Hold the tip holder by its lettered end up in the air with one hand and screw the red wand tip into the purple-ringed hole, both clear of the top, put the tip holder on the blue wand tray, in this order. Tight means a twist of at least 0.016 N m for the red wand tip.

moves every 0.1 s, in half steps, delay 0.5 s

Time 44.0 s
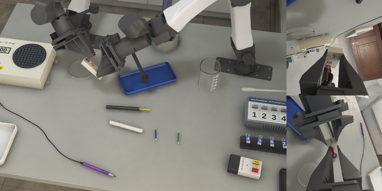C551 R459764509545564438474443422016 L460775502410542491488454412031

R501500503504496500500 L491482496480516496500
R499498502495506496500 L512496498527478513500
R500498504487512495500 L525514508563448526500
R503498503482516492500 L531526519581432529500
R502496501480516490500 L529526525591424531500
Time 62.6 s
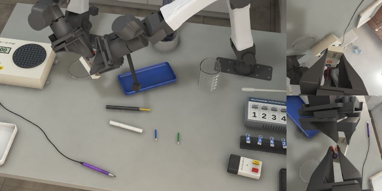C551 R459765509548571448482450416015 L456769498413550504456428446031

hold
R500500500499500502492 L495494502503498503500
R500500500496504498500 L506496502521484511500
R497500501491510496500 L516502502545464521500
R498498504485514494500 L525512513568444528500
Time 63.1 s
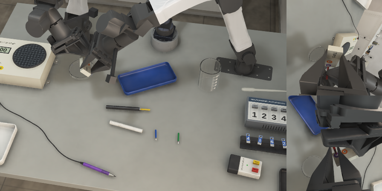C551 R459766509550577459491458410015 L451764496426566509434425504031

R501496503482516492500 L528516520582432532500
R500494500480518492500 L529518525588424534500
R500496500480518490500 L525518534591422536500
R500496500480516490500 L517514544594422535500
R502496501480516492500 L508510549594422535500
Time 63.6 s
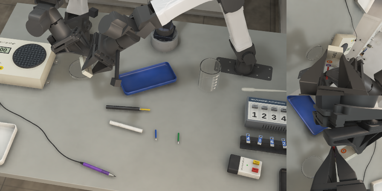C551 R459766509549575456488456411005 L453766496422562509438423486031

R502494501478516491500 L497506553593420532500
R501496503478516491500 L488504556592422529500
R500498500482516492500 L479498550582430527500
R498500499487512495511 L478492536562446523500
R499494497494502498500 L490486509519484512500
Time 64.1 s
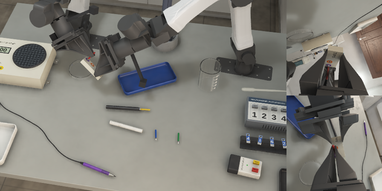C551 R458765510545565439474444421004 L459774503408539490491456411031

R505490498501492503500 L502484484474522500500
R505492498510486506500 L508484464436554488500
R502494496514484508500 L510478450416570483500
R502498496518482508500 L502462442408576481500
R503500499518482508500 L493450443406576481500
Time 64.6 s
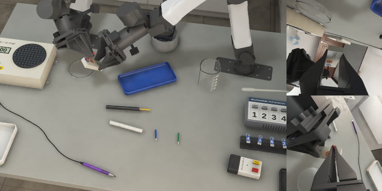C551 R458765510539553425461436435011 L458777515415537461549526417031

R503500499520482508500 L483454447406578476500
R501502498520482508500 L473456454407578474500
R502502501520482508500 L465454464407580474500
R502502501518482508500 L463456474409578475500
R502502501517484505500 L464462487417572476500
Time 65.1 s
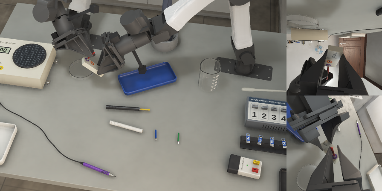C551 R459765509544561434470440426015 L460776507408535482510476403031

R502500501514488504491 L471472497434554481500
R501500503506496502500 L492484494480516496500
R499498502494506498500 L512498496527478513500
R498498504487512495500 L524516510564448524500
R501498503482514490500 L531526519581430529500
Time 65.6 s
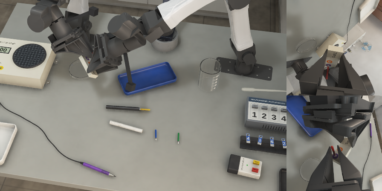C551 R459765509548573451485452414015 L455767497417555508447424464031

R502494501480516490500 L531524524591422531500
R502492501480518490500 L526522532593420532500
R501492503480518492500 L519518543593422532500
R501494503479516489500 L512516548595420533500
R504494502479516489500 L500512552594420530500
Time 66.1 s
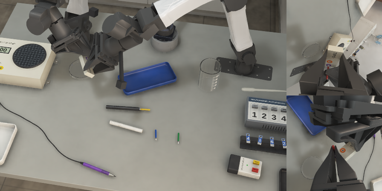C551 R459766509548574453486453413005 L454767497418556509444423471031

R502494501479516489500 L489508552591422527500
R500496500481516494500 L481502546583428526500
R498500499484512496511 L481498535564442522500
R501494498494502500500 L492492508520482510500
R505492498502490501500 L507490479471522497500
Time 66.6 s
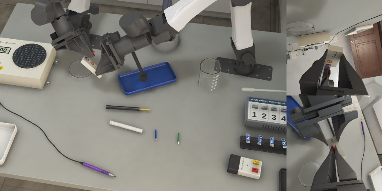C551 R458765510544564437473443423005 L459774505408537488497463407031

R505492498509486504500 L512488462436554487500
R505494498515484506500 L511480448416570483500
R503496499518482508500 L500462442408576481500
R501498498518482508500 L491450444404578480500
R503500499518482508500 L482452449405578478500
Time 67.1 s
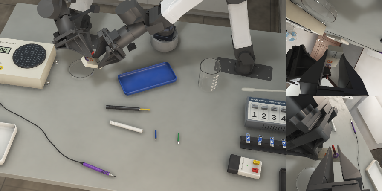C551 R458765510539553424461435435016 L458776515415536461550529418031

R503502499520482508500 L473456454406580476500
R502500501520482508500 L466456462407580474500
R500500500520482508500 L461456473407578474500
R502502501519482506500 L464460487417570476500
R502502501515486506500 L470470499432558481500
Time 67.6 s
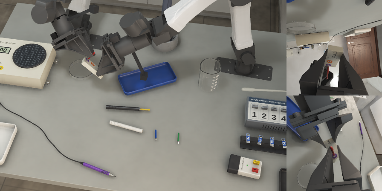C551 R459765509545563437473442423016 L460775504408538488496462408031

R502502501509490504500 L481480499458534487500
L489490500483514495500
hold
hold
R499498502496504498491 L502496501521484511500
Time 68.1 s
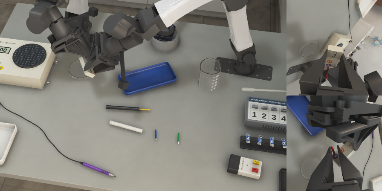C551 R459765509549575454487454412016 L453765497420559509440422481031

R500498504491510496500 L515502500545462521500
R501498507485514494500 L528514511568444528500
R501498503482516490500 L532522517582432532500
R500496500480518490500 L529522523590424533500
R500496500480518490500 L526520532593422532500
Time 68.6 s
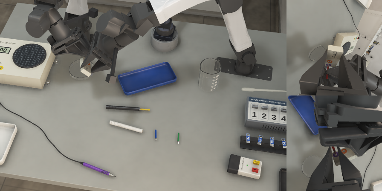C551 R459766509549577459491458410016 L452764497426566510434425504031

R499496502480518492500 L519516543595422533500
R501496503480516492500 L511512546595420533500
R501496503480516492500 L499508549594420530500
R502496501480516492500 L489504552592420529500
R498498499482516492500 L483500547582428527500
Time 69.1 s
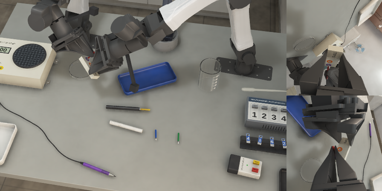C551 R459765509547570446480448417005 L457771500411546502464433436031

R496500498485514494511 L482494534564442522500
R499496497494504500500 L491488507520482510500
R502492496503492503500 L503486482472522499500
R502494496510486506500 L509484463436554488500
R503494497514484508500 L510480450416568483500
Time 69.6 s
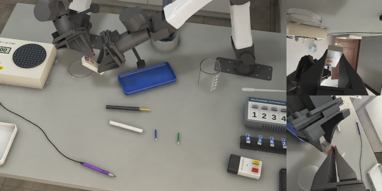C551 R459764510542558430467438429004 L459776511410535475525495403031

R501498498517484507500 L500462442408576481500
R501498498518482508500 L491450444406578481500
R503500499520482508500 L482452449406578476500
R503502499520482508500 L475454457406578476500
R502502501521482507500 L465454464406580476500
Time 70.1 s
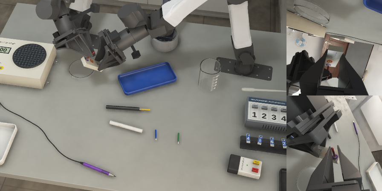C551 R459765510541555427463436432016 L458777514413535466541515410031

R502502501519482506500 L463456474409578475500
R502500501517484507500 L465462485417570476500
R502500501513486505491 L471470497434556481500
R501500503506496502500 L491484496480518496500
R499500502495506496500 L512498498530478512500
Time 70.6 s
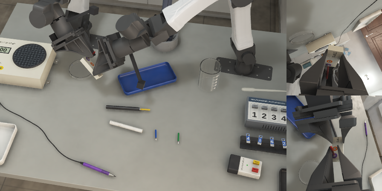C551 R459765509546568444479447418016 L458771500411545500468437430031

R498500504487512495500 L525514508564448524500
R501498503482514492500 L530522517581432529500
R499494502480518492500 L529522523590422533500
R500494500480518490500 L524520532592420534500
R501496503480516490500 L518518540593420532500
